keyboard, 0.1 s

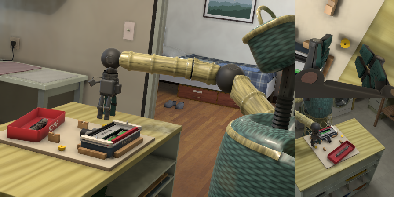R -115 494 1846, 0 100 -1, 24 0 97, 64. Camera 575, 3 22 98, 99 -11 0

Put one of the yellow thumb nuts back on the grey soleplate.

> a1 f8 x18
